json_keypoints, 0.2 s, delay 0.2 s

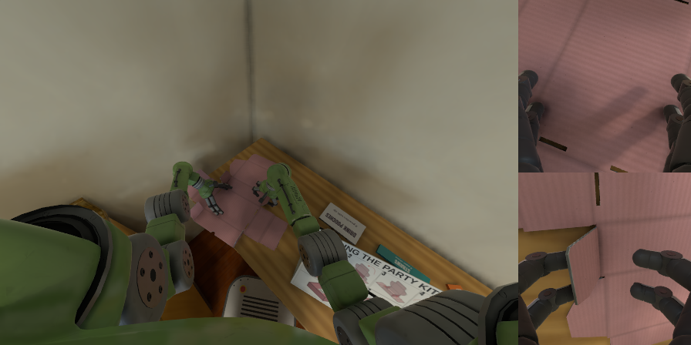R 524 52 53, 9 21 -97, 38 90 23, 50, tips 19 -33 132, 18 33 132, -18 33 132, -18 -33 132. L 490 261 25, -3 -63 -78, -100 4 1, 126, tips 18 74 146, 18 -74 146, -18 -75 146, -18 74 146. Base. Camera 103 11 835, 59 10 -80, 16 -99 0
{"right": {"points": [513.6, 26.2, 169.8, 511.3, 20.2, 44.9, 537.7, 83.1, 61.1], "thumb": [18.7, -33.3, 131.7], "index": [18.4, 32.9, 131.9], "middle": [-18.4, 33.1, 131.6], "ring": [-18.4, -32.9, 131.9]}, "left": {"points": [494.5, 336.7, 118.7, 417.4, 264.5, 26.1, 563.4, 258.3, 24.6], "thumb": [18.4, 73.7, 146.4], "index": [18.4, -74.1, 146.5], "middle": [-18.4, -74.6, 146.0], "ring": [-18.4, 74.3, 146.5]}, "base": [0.0, 0.0, 0.000]}

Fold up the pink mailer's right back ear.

{"right": {"points": [529.9, 65.7, 171.8, 532.7, 73.1, 47.1, 558.1, 133.2, 70.6], "thumb": [17.7, -32.3, 132.7], "index": [18.4, 32.9, 132.0], "middle": [-18.4, 33.9, 132.0], "ring": [-18.4, -32.6, 131.4]}, "left": {"points": [489.0, 333.8, 107.0, 412.4, 260.8, 14.6, 558.3, 253.4, 15.0], "thumb": [18.4, 73.3, 147.0], "index": [18.4, -73.8, 147.0], "middle": [-18.4, -51.6, 152.0], "ring": [-18.4, 49.4, 152.6]}, "base": [0.0, 0.1, 0.001]}
